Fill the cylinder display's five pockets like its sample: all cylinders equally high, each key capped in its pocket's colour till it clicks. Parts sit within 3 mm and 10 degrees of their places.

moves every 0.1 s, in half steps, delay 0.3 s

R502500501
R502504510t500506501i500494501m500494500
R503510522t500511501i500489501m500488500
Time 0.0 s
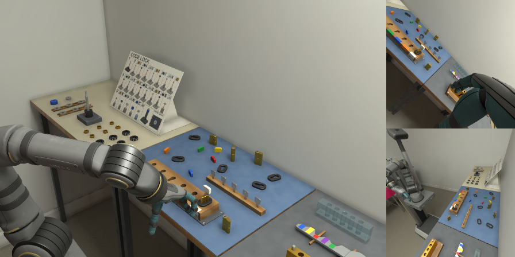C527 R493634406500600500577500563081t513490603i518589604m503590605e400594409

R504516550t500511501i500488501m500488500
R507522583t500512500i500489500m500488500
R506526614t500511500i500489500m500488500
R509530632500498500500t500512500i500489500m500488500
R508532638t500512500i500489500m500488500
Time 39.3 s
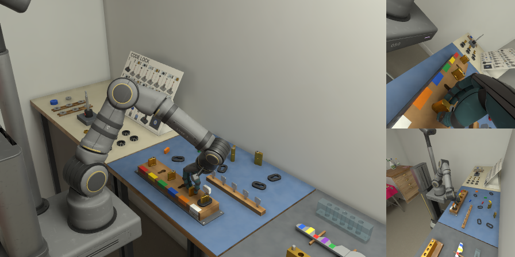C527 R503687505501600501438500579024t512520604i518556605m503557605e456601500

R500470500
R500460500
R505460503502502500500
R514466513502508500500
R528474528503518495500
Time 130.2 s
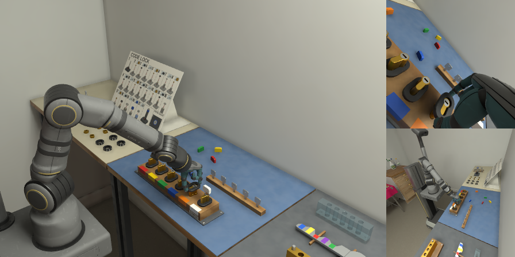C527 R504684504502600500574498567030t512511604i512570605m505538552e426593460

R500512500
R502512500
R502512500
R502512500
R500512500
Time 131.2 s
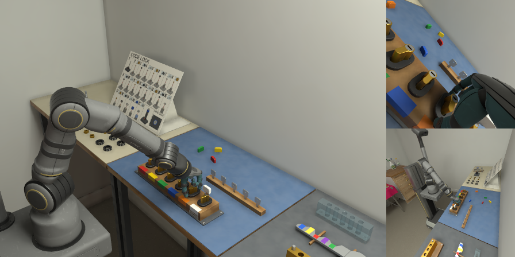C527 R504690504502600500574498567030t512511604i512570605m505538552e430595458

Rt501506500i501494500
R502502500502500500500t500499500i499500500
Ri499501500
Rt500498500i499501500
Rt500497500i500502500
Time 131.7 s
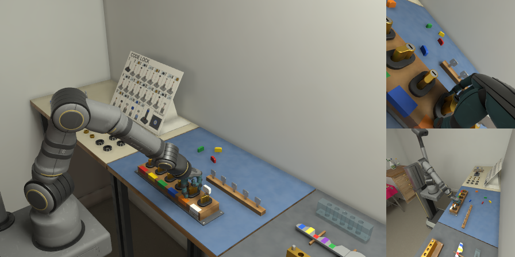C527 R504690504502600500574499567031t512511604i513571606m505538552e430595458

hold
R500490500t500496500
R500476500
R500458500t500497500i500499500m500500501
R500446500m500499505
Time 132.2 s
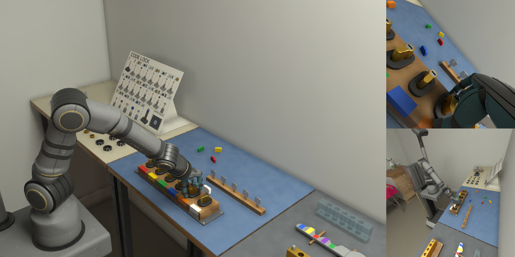C527 R504690504502600500574498567034t512510604i512574606m505538552e430595458

R500442500i501499500m500498506
R500442500m500499506
R502446501t501500500m500500505
R502454501m500500504
R502470500m500500503
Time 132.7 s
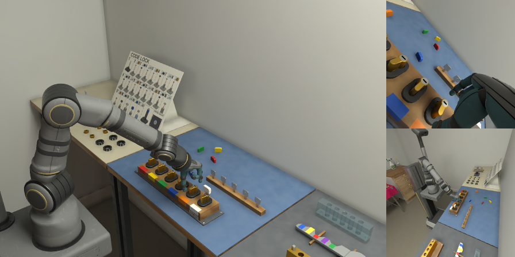C527 R504681504503600500574498567037t512506604i512573606m505537556e424592460

R502484500
hold
hold
hold
hold
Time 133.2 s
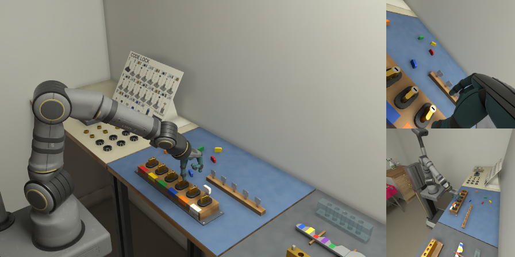C527 R504672504503600500574498567036t513506604i513573606m505536562e419591462

hold
R502502500
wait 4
Rt500497500i501504500m500500505
Rt500492500i502509500m499507523
Rt500487500i504511500m498529539
Rt500487499i504510499m498550535
Ri503508499m499546520
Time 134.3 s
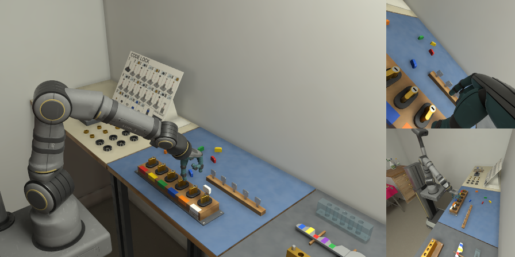C527 R504672504503600500574498567037t513505604i513574606m505536563e419591462

Rt500496499
Rm501511499
hold
R506498500t500503501i500496501m500497500
R518492498t500509501i500491500m500490500
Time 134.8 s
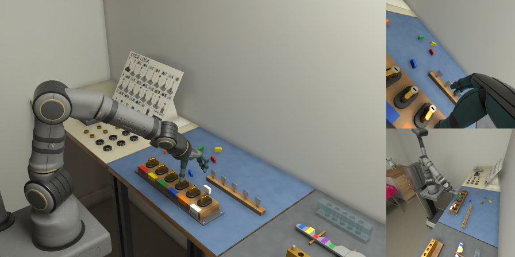C527 R504672504503600500574498567081t513490603i518588605m503587606e419591462

R538486495t500511501i500489500m500487500
R571482488t500512500m500488500
R603486482t500511500i500492499m500488500
R627496478499500502500t500511500i500489500m500488500
R638510475t500512500i500488500m500488500
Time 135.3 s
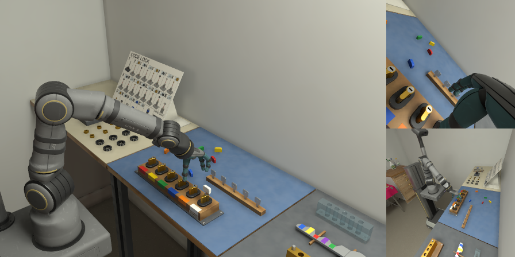C527 R507671504502600500574498567069t513498605i518578606m504580605e421592461

R643528476t500511500i500488500m500488500
R638544475500502500500t500510500i500488500m500488500
R623554479t500510500i500489500m500493500
R601556483t500510500i500495500m500495500
R571550488t500504500i500496500m500497500
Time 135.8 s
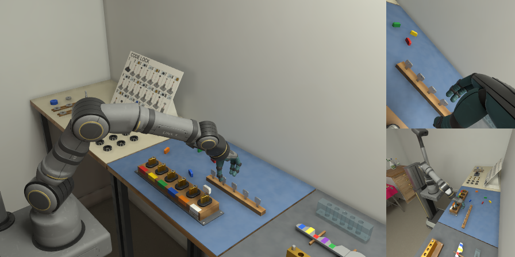C527 R538672498500600500574500567032t513516605i518561605m504560605e450607457

R544540493t500502500i500499500m500499500
R522522497t500504498i500496499m500498499
Rt500502500i500500499m500499500
R502500500500500500500i501500500
Ri500501501
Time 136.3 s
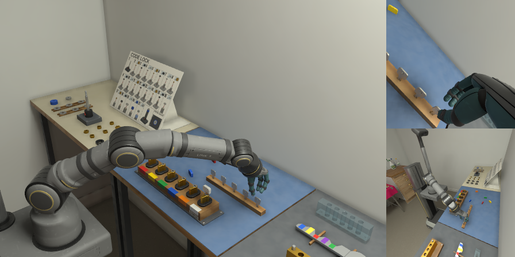C527 R555683495500600500575500567016t513524605i518553606m504553605e463622459

hold
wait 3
R499498502
hold
hold
R500498500
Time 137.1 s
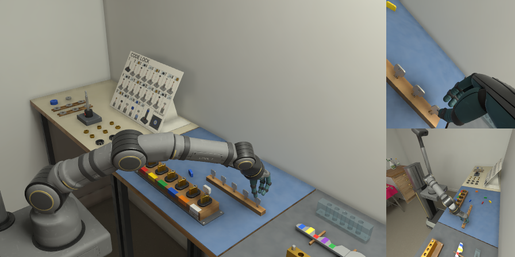C527 R557684495500600500575500567013t513526605i518552606m504552605e463623459

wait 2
R500508500
R498518500500502500500
R498528500
R500528500
R500524500
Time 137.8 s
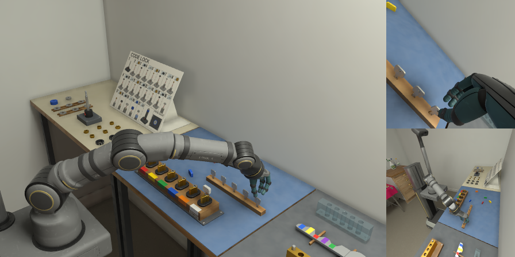C527 R556684495500600500575500567013t513526605i518552606m504552605e463623459

R500518500
hold
hold
R500500500
hold
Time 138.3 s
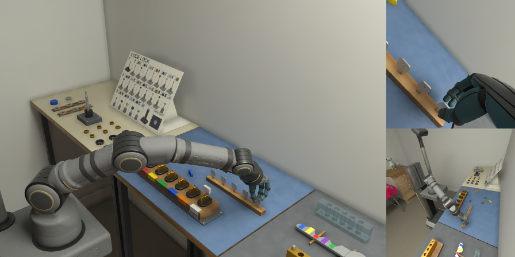C527 R556689495500600500575500566013t513526605i518552606m504552605e464625459

hold
Rt500506500i500494500m500495500
hold
Rt500506500i500493500m500495500
Rt500506500i500493500m500495500
R500492500t500506500m500495500
R500482500t500503499m500499500
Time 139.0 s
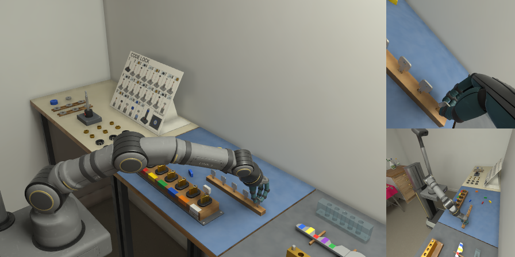C527 R556690495500600500575500566004t513531605i518547606m504548605e464625459

R500468500t501507497i500495498m500499499
R500460500t501512495i499493497m500498498
R492454502i499494497
R478456503i499496498
R453456510t502511496
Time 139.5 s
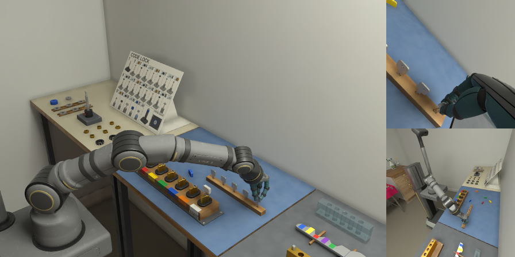C527 R556687495500600500575500566000t512532605i518543606m504545606e464624459

R424458517502502500500t503511496
R394462523501504498500
R374466526501504498500
R365470528501504498500
R363474530502504500500
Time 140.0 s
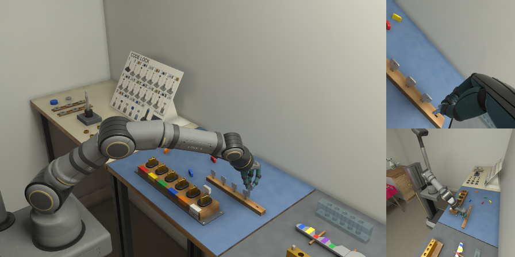C527 R546677497501600500576499565000t512532605i517542605m503546605e457614458

R371482528500504500500
R385488525500504500500
R410496521
R439504513500502500500
R467506508
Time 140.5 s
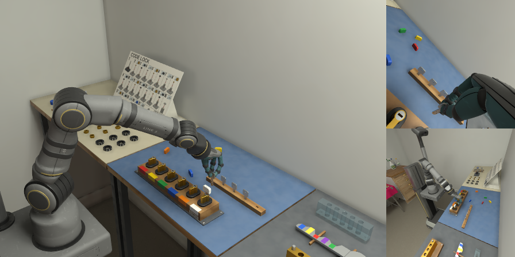C527 R514670504504600501578496562000t512532605i517542605m503545605e426593460

R486504503
hold
hold
R502500500
hold
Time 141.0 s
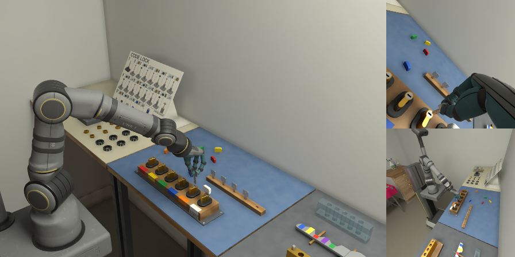C527 R505671506504600501579496561000t512532605i517542605m503546605e418591463

R502502500500504502500
R502504501500514502500
R502506501501522504500
R503506503501526504500t503512496i500497499
R504508501501522504500
R502510501
R502512500
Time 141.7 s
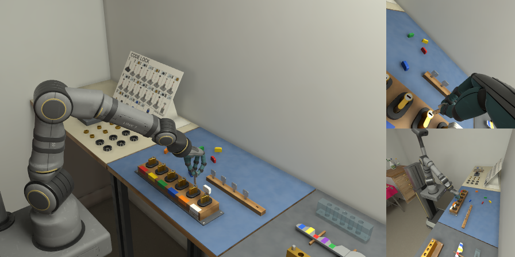C527 R506672506503600501583497556000t512532605i517542605m503546605e419591463

R500512500
R500512500
R500512500
R502512500
R502510500
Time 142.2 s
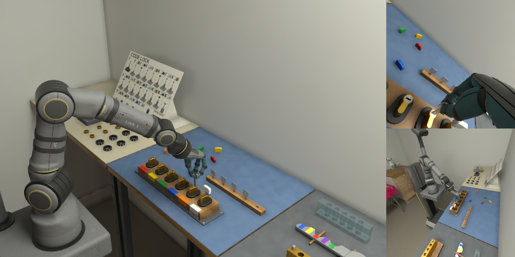C527 R506674506501600501588498548000t512533605i518542606m503546605e420592463

R502510500
R500510500
R500512500
R500512500
R502512500
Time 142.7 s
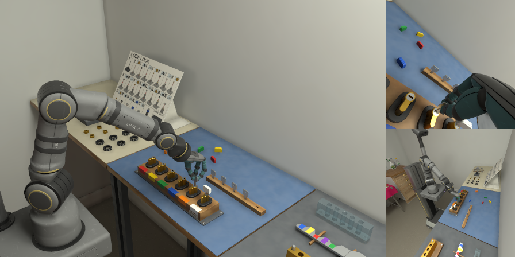C527 R506677506501600501588498548000t512533605i518542606m503546605e421592463

R502512500
R502510500
hold
hold
hold
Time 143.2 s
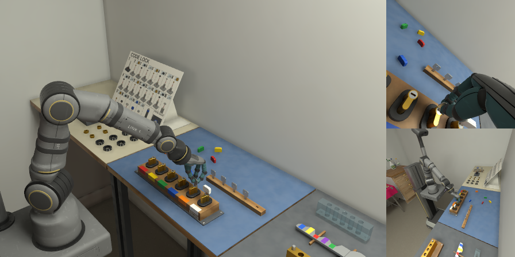C527 R506680506501600501588498548000t512533605i518543606m503546605e423592463

Rt502506498i500498499m500498499
Rt500499500i500501500m500499500
Rm500501500
Rt500499500i500502501m500502500
Rt500499500i500504501m500503500
Rt500498500i500505501m500504500
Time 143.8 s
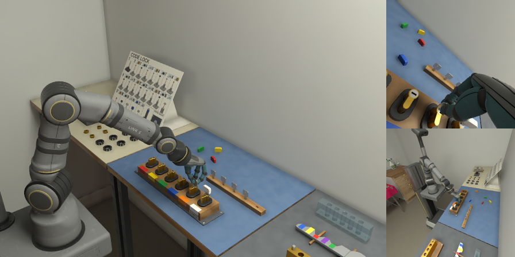C527 R506680506501600501588498548000t512532605i518542605m503546605e423592463

Rt501494499i500513500m500506500
Rt501495499i500511500m500504500
Rt501498500i500507499
hold
R500492500t500501500
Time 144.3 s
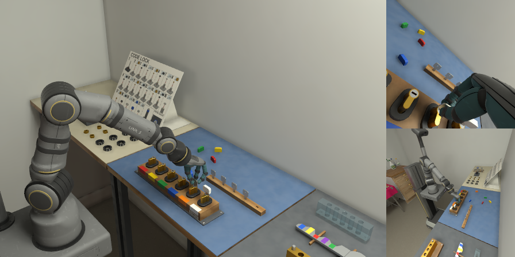C527 R506680506501600501588498548007t512528605i517546607m503550605e423592463

R500478500i500499500
R500466500
R502460500
R510466499
R525474500500496500500
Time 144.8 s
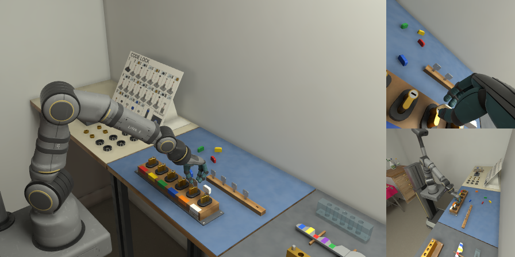C527 R506678506501600501588498548013t513526604i517552606m503552605e421592463

R553490499500492500500
R588504496500488502500
R619518497499484502500
R639528496498480500500
R637536496498480499500
